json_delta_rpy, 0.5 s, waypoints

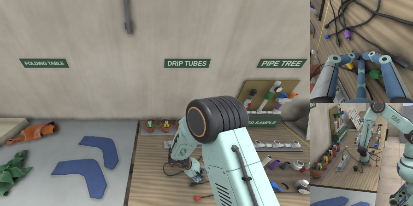R 365 -54 841, 4 -65 -76, -5 76 -65, 11, tips 0 -15 145, 10 6 144, -11 6 144. Base. Camera 60 210 1550, 82 0 -58, 0 -100 0

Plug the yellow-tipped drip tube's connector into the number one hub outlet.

{"arm": {"position": {"x": -3.8, "y": 2.7, "z": -2.7}, "rotation": {"roll": -0.9, "pitch": -0.1, "yaw": -5.1}, "grip": 0.14, "thumb": {"thumb_x": 0.0, "thumb_y": -2.3, "thumb_z": 1.9}, "index": {"index_x": 5.0, "index_y": 3.6, "index_z": 2.5}, "middle": {"middle_x": -4.6, "middle_y": 2.9, "middle_z": 2.5}}, "base": {"forward": -0.7, "left": 0.1, "turn_left": 0.0}}
